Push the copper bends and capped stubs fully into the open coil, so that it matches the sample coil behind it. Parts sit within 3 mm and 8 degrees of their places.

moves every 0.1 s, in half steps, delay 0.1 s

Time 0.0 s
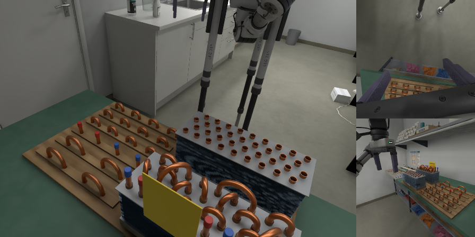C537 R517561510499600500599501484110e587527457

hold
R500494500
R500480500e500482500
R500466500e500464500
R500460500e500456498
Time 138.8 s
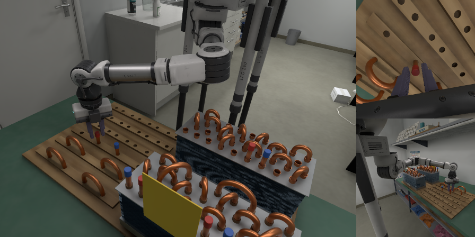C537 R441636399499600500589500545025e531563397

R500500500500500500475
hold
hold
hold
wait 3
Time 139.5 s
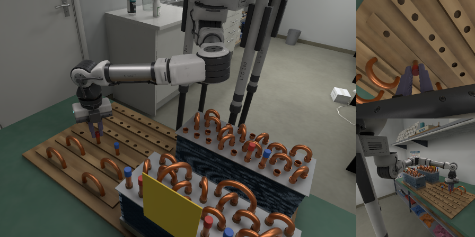C537 R441636399499600500589500545014e531563397

hold
R500482500
R504462497
R519446493
R539442488e538476500
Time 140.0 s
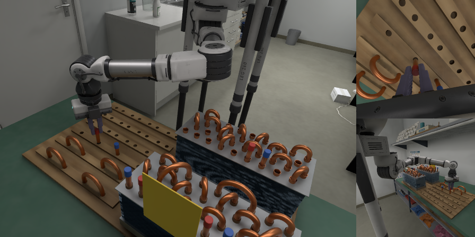C537 R442631398499600500589501545014e531561397

R564438481
R583440474
R593442470500500498500
R595446470
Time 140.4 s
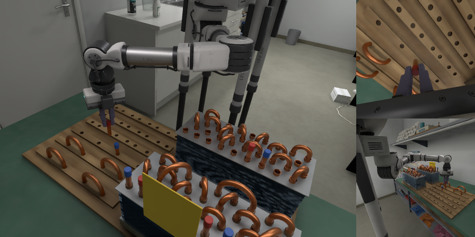C537 R456618394499600500589501545014e544555398

R595448470
R595448470
R595446470
R595448470
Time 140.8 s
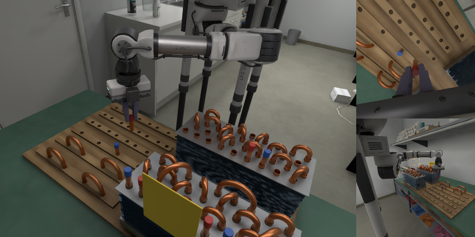C537 R476607388500600500589501545014e563550403

R595450470
R595450470
R599452469
R599456469
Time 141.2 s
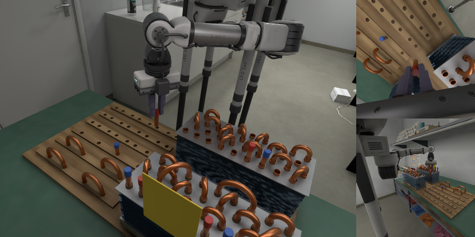C537 R498595381500600500589500545014e583545413

R598466467
R596476468
R583490474
R564504481
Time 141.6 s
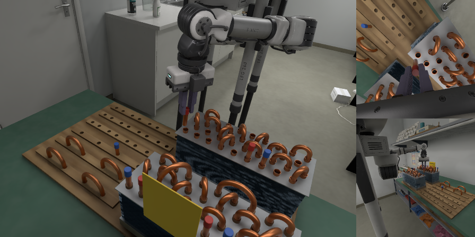C537 R516589375500600500589500545014e592545419

R537518489
R515526494
R502520498
hold
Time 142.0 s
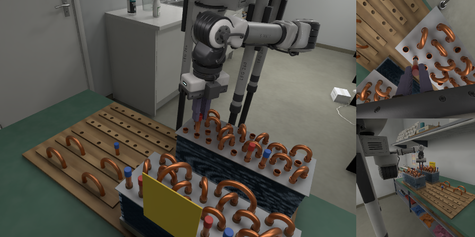C537 R523593373500600500589500545014e597547423

hold
hold
R500506502498498500500
R500512502
R502518500
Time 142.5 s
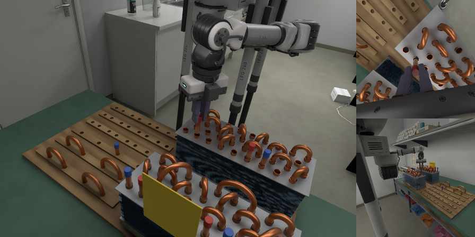C537 R523594373500600499589500546014e597547423

R500520500
R500518500
R500514500
hold
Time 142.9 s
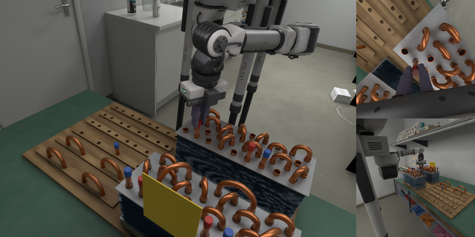C537 R523598373500600499589500546014e598550423

hold
R500502500500500500511
R500500500
hold
hold
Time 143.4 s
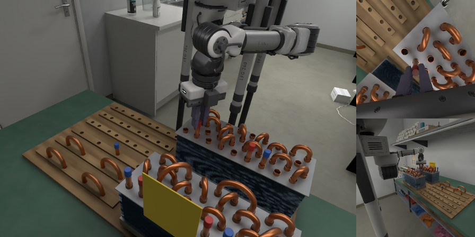C537 R523598373500600499589501546020e598550423

hold
hold
hold
R500484500
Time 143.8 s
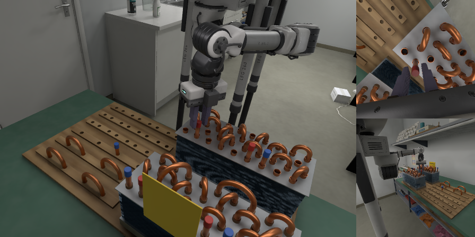C537 R523598373500600499589501546025e598550423

R498466500
R490454501
R477458505
R453480509
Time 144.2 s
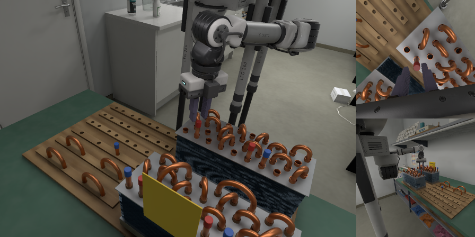C537 R522591373500600499589501546025e597547423

R429508514
R414532519
R410546519
R408552519
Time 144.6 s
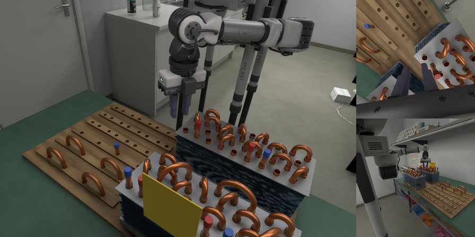C537 R507594376500600499589500546025e589545417

R410554519
R410554519
R410556519
R412556519
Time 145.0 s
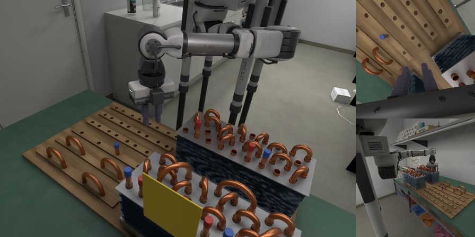C537 R485607381500600499589500546025e572550406

R412556519
R414556519
R417558516
R431556514
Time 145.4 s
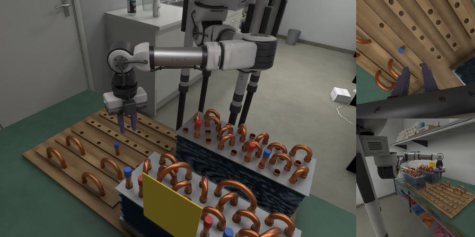C537 R467619385500600499589500546025e556555400

R449550509
R473540506
R490530503
R500518500
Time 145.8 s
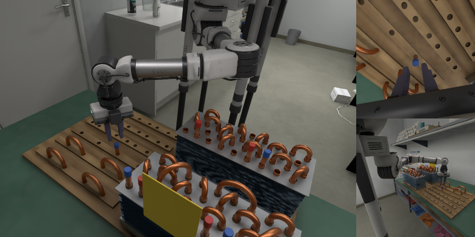C537 R460627386500600499589500546025e549559398

hold
hold
hold
R500510500502502500500
R500524500
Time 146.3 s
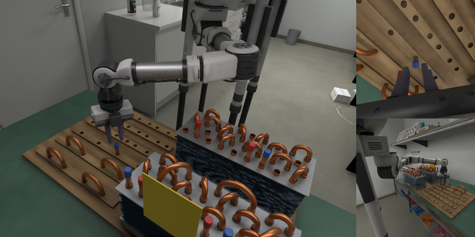C537 R460629386500600499589501546025e549560398

R500532502
R500530502
R500520500
R500512498
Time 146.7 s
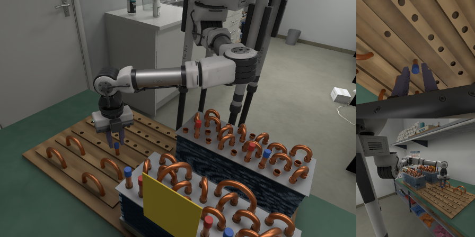C537 R460635386500600500589500545025e549563398

hold
R500502500
R500500500500500500475
hold
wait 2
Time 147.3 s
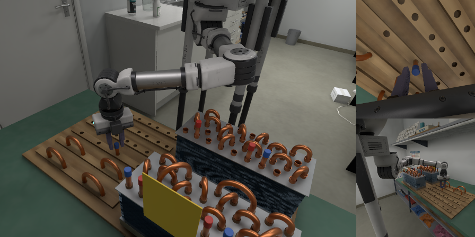C537 R460636386500600500589500545025e549564398

hold
hold
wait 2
R500482500
R504462501
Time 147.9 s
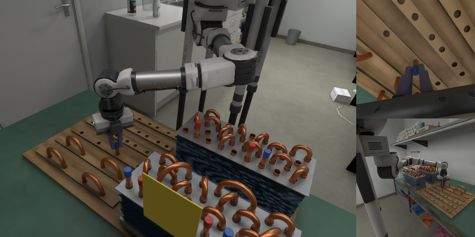C537 R460636386500600500589500545014e549564398

R519442507500494500500
R538434513500486500500
R561430515500480500500e565466517
R579430517500478500500
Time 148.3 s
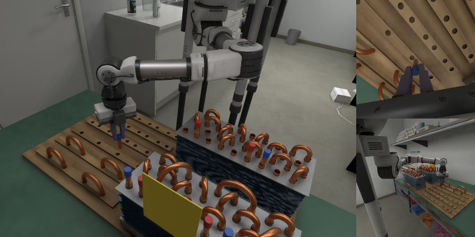C537 R464625387500600499587500549014e554558399

R589430511500478500500
R592432505502476498500
R592434497502476500500
R591434487502476500500
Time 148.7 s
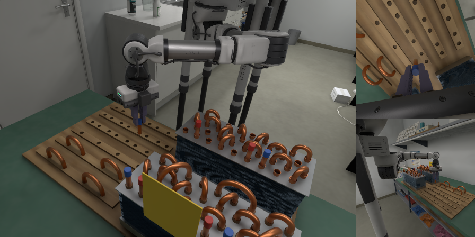C537 R482610390500600499578501563014e571550405

R590434479502476500500
R587436471500476498500
R582442466500478498500
R575450463500480498500
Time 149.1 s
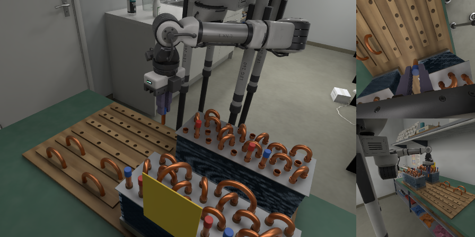C537 R500597386499600499566501575014e586544415

R564470466500482500500
R546492471500486500500
R526512482
R509524493
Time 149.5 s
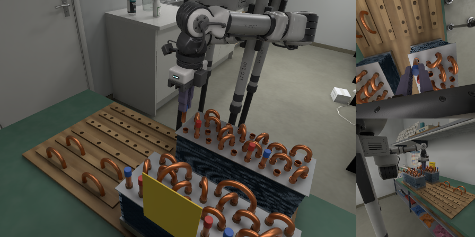C537 R514590379500600500556501583014e593542421

R502518498500498500500
R500508500
hold
hold
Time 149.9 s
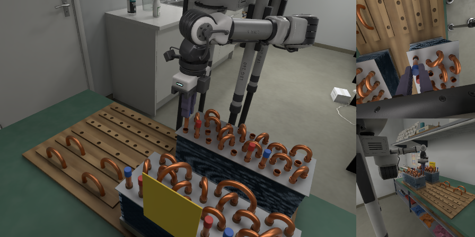C537 R515593378500600500554500584014e594544421

R500506500
R500514502498502500500
R500520502
R500520500
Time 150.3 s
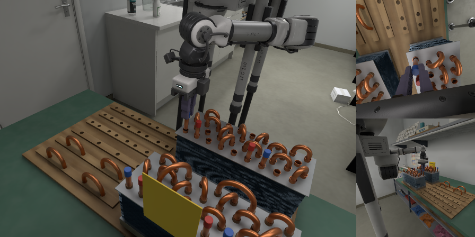C537 R515595378500600499555501584014e594544421

R500516498
R500514500
hold
hold
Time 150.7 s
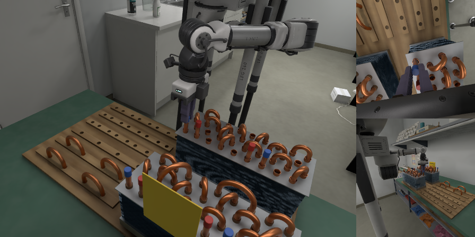C537 R515598378500600499555501584014e595546421

hold
R500502500502500498511
R500500500
hold
hold
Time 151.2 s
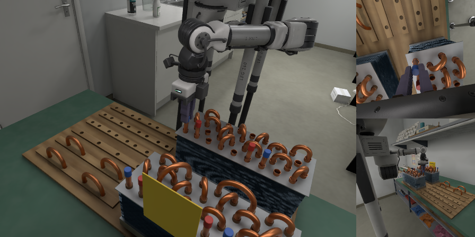C537 R515598378500600499555500584014e594546421

hold
hold
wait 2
R500482500500500500497
R498464500
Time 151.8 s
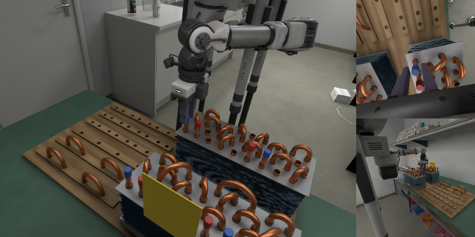C537 R515598378501600499555500584025e594546421

R488454498
R473458494
R448484487
R425512483
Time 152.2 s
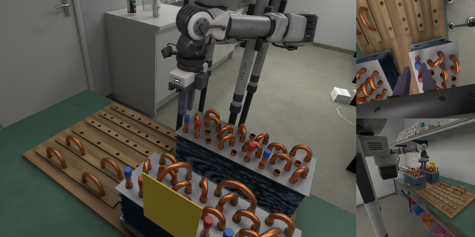C537 R511589377500600499555500584022e589541418

R410538481
R408552481
R408560481
R408562481
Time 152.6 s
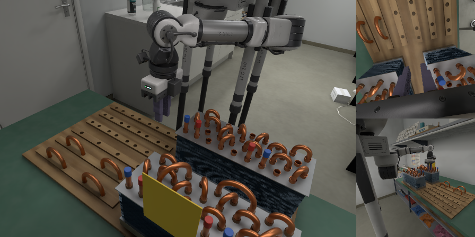C537 R493597373501600500555500584022e573545408

R408562479
R410564481
R412566480
R417564482498498502500
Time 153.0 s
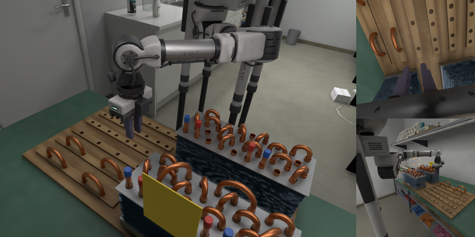C537 R476609370501600500555500584022e560550402

R429562484
R446556488
R469546492
R490534497
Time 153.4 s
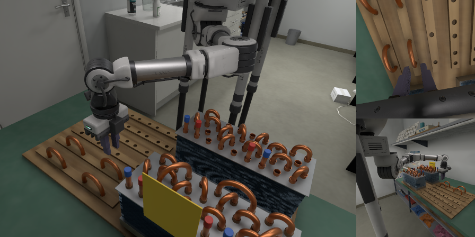C537 R461622366501600500554500584022e546557398

R500518500
hold
R500502500
hold
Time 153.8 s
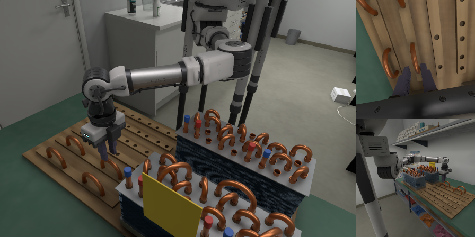C537 R460626366500600499554501584022e544559398

hold
hold
R500512500
R500526500502502500500
R500534500
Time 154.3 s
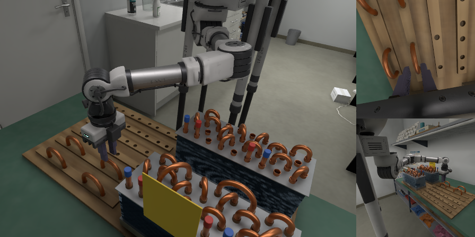C537 R460627366500600499554501584022e544560398

R500532500
R500522500
R500514500
hold
